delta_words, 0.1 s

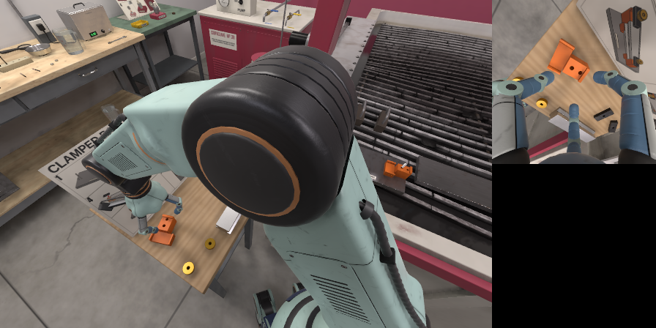R -246 534 229, 0 100 0, 19 0 98, 67, tips 0 -42 146, 36 21 147, -36 21 147. Base. Head -12 52. Camera 1512, 0 79 62, 100 0 0

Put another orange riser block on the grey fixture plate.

R left 7 down 18 near 3 tipaway 0 close 1t500500500i500500500m500500500 B500500500 E500499
